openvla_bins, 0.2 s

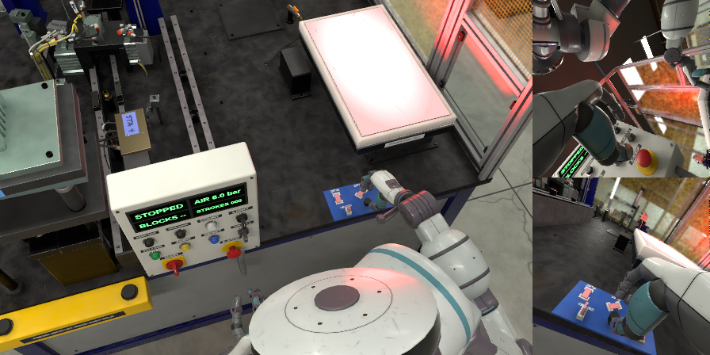R 328 58 1558, -16 34 92, -21 -93 31, 37, tips 22 29 153, 34 87 154, 9 86 154. L -51 313 1267, -9 -90 42, -64 37 67, 50, tips 21 -23 153, 30 -93 154, 6 -93 154. Base. Camera 1413, -1 -54 -84

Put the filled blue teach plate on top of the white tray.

128 135 139 128 127 127 79 128 128 128 128 128 128 128 128 128 128 128 128 128 128 128 108 128 128 128 128 128 128 128 128 128 128 128 128
